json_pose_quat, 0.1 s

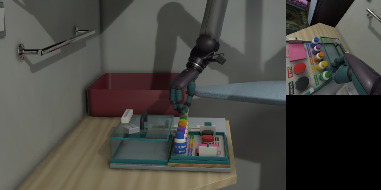R 480 123 133, 0 0 -100, 52 85 0, 2, tips 15 39 124, 24 56 125, 6 56 125, -10 40 66, -22 39 59. Base. Camera -87 1557 541, 44 -87 -23, -90 -44 -2
{"arm": {"position": [0.480, 0.123, 0.133], "rotation": [0.001, 0.270, 0.963, -0.001], "gripper": 0.002, "thumb": [0.015, 0.039, 0.124], "index": [0.024, 0.056, 0.125], "middle": [0.006, 0.056, 0.125], "ring": [-0.010, 0.040, 0.066], "little": [-0.022, 0.039, 0.059]}, "base": [0.000, 0.000, 0.000]}

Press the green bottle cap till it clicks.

{"arm": {"position": [0.482, 0.118, 0.120], "gripper": 0.001, "thumb": [0.015, 0.039, 0.125], "index": [0.024, 0.055, 0.125], "middle": [0.006, 0.055, 0.125], "little": [-0.021, 0.039, 0.059]}, "base": [0.000, 0.000, 0.001]}
